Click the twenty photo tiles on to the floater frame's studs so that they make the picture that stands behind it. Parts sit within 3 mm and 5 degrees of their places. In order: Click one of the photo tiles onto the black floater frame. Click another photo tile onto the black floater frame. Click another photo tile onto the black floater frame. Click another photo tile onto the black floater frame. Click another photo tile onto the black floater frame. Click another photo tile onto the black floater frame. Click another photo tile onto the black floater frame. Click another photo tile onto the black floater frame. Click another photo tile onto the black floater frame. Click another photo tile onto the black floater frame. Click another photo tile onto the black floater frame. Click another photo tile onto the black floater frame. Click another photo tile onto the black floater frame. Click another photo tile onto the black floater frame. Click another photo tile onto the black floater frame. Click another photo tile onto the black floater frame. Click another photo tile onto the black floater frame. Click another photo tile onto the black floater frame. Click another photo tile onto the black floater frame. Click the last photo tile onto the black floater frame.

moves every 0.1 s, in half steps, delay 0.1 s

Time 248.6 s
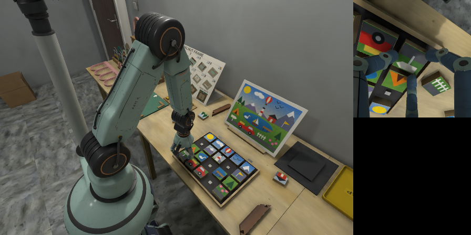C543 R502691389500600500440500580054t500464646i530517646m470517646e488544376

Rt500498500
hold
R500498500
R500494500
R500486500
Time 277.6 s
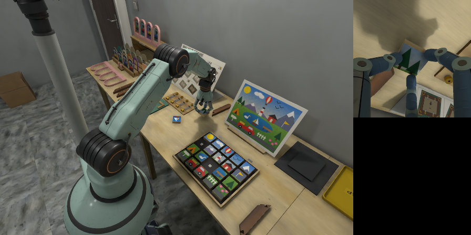C543 R535686465500600500436500577043t500474645i528513646m472514647e493575405

hold
R499498494500512500500
R499496485500528500500
R498492474500542500500
R496492466501554502500
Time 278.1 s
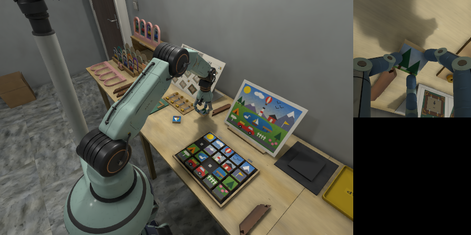C543 R535685463500600500445500583043t500474645i528513646m472514647e493574405

R496490459501564502500
R495492453498570501500
R494492454498572501500
R494494454500574500500
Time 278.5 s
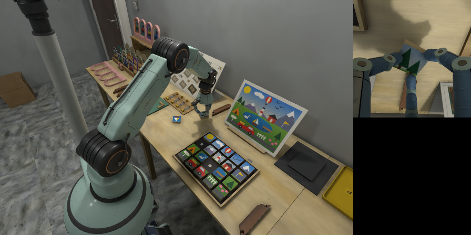C543 R534683454500600500487500599043t500474645i528513646m472514647e492567400

R494496454500574500500
R496496454500574500500
R494496455500574500500
R494498454499574503500
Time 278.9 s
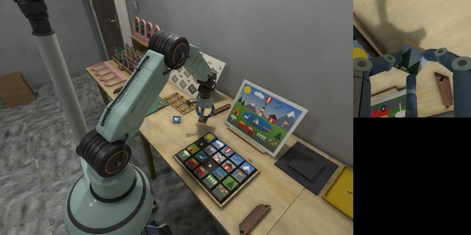C543 R532682445500600500542500591043t500474645i528513646m472514647e492561395

R494500454499572503500
R495500453500574500500
R494500455500574500500
R494502455500572500500
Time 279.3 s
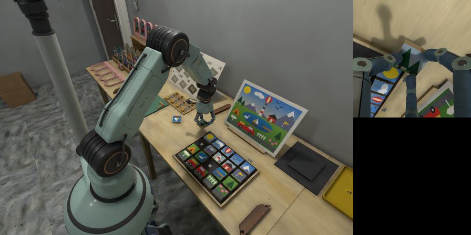C543 R531682434500600500584500554043t500474645i528513646m472514647e491556390

R494502454498574501500
R495502453498574501500
R495504453500574500500
R494508455500574500500
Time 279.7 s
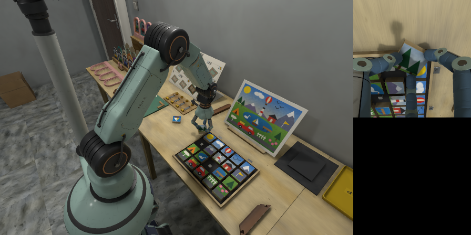C543 R529682424500600500600500502043t500474645i528513646m472514647e491552385

R494508455500574500500
R494510455500572500500
R495512460500564500500
R495512464500556500500
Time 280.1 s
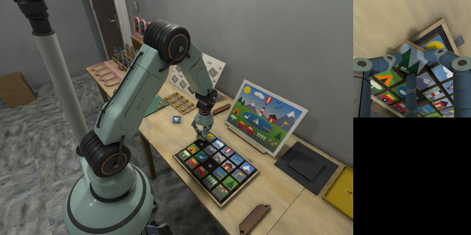C543 R528684414500600500586500449043t500474645i528513646m472514647e492550381

R497508472500544500500
R499504480500530500500
R499502489500518500500
R500502496500508500500
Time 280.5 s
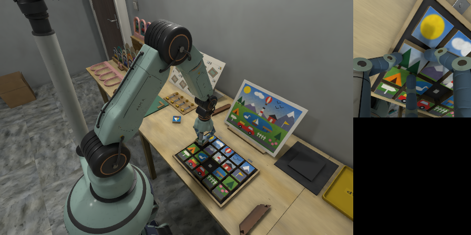C543 R527686408500600500563500423043t500474645i528513646m472514647e493549379

hold
hold
hold
R500508500
